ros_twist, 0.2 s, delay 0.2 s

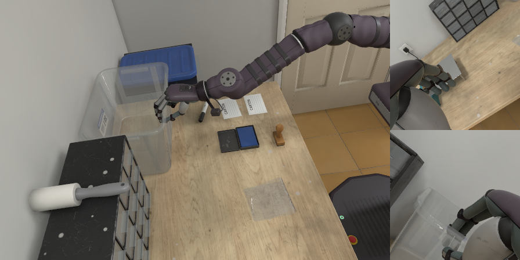R 967 -63 217, 62 -5 -78, 78 -6 62, 0, tips 15 33 138, 22 46 140, 6 46 141, -9 33 63, -22 33 56. L 376 509 327, 0 0 -100, -100 0 0, 114, tips 15 24 137, 21 -109 141, 4 -109 141, -13 -110 136, -28 -111 118. Camera 840 697 897, 3 -71 -70, -99 8 -13

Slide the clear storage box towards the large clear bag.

right_twist: {linear: {x: -0.044, y: -0.018, z: -0.021}, angular: {x: 0.01, y: 0.02, z: 0.21}}
right_gripper: {position: 0.000}
right_thumb: {thumb_x: 0.000, thumb_y: 0.000, thumb_z: 0.000}
right_index: {index_x: 0.000, index_y: 0.000, index_z: 0.000}
right_middle: {middle_x: 0.000, middle_y: 0.000, middle_z: 0.000}
right_ring: {ring_x: 0.000, ring_y: 0.003, ring_z: -0.009}
right_little: {little_x: -0.005, little_y: 0.003, little_z: -0.010}
left_twist: {linear: {x: -0.003, y: 0.000, z: 0.001}, angular: {x: 0.00, y: 0.00, z: 0.00}}
left_gripper: {position: 0.114}
left_thumb: {thumb_x: 0.000, thumb_y: 0.000, thumb_z: 0.000}
left_index: {index_x: 0.000, index_y: 0.000, index_z: 0.000}
left_middle: {middle_x: 0.000, middle_y: 0.000, middle_z: 0.000}
left_ring: {ring_x: 0.000, ring_y: 0.000, ring_z: 0.000}
left_little: {little_x: 0.000, little_y: 0.000, little_z: 0.000}
